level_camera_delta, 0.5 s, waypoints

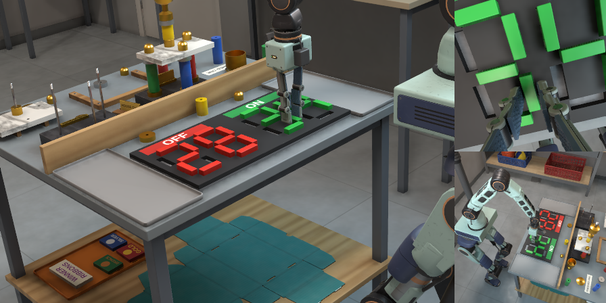R 95 708 1661, 0 100 0, 74 0 68, 23. Base. Camera 750, -4 43 90, 100 8 0

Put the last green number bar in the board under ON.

R500486499501499500507 B500500500
